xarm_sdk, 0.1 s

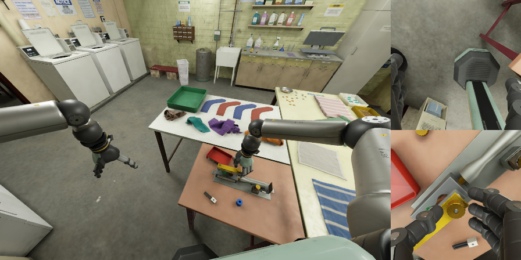R 481 -325 986, 0 1 -100, -94 -35 0, 32, tips 0 -26 145, 23 24 147, 0 24 147, -23 24 147. L 498 284 1132, 0 0 -100, 0 -100 0, 126, tips 0 76 145, 23 -74 147, 0 -74 147, -23 -74 147. Base. Camera 137 -14 1661, 72 -12 -69, -16 -99 0
right.set_servo_cartesian([481.2, -325.1, 986.1, -180.0, 0.3, -69.4])
right.set_gripper_position(216)
right.move_thumb(0.0, -25.8, 145.2)
right.move_index(23.0, 23.9, 147.0)
right.move_middle(0.0, 23.9, 147.1)
right.move_ring(-23.0, 23.7, 147.0)
left.set_servo_cartesian([498.2, 283.7, 1132.0, 180.0, 0.1, 0.0])
left.set_gripper_position(850)
left.move_thumb(0.0, 75.7, 144.9)
left.move_index(23.0, -74.1, 146.5)
left.move_middle(0.0, -74.1, 146.5)
left.move_ring(-23.0, -74.1, 146.5)
base.move(0.0, 0.0, 0.0)

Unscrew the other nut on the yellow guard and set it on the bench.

right.set_servo_cartesian([481.4, -325.1, 985.2, -180.0, 0.3, -97.4])
right.set_gripper_position(215)
right.move_thumb(0.0, -26.7, 145.1)
right.move_index(23.0, 23.8, 147.1)
right.move_middle(0.0, 23.7, 147.1)
right.move_ring(-23.0, 23.5, 147.0)
left.set_servo_cartesian([498.6, 283.9, 1131.6, 179.9, 0.1, 0.0])
base.move(-0.1, 0.0, 0.0)
